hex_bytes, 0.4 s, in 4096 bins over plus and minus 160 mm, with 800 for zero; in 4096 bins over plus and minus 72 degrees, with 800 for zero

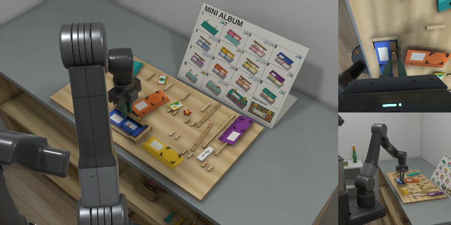R -149 1082 1002, -1 100 -2, 63 2 77, 14. Camera 1145, 0 74 68, 100 0 0

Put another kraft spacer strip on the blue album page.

7FF805874800800800EAA
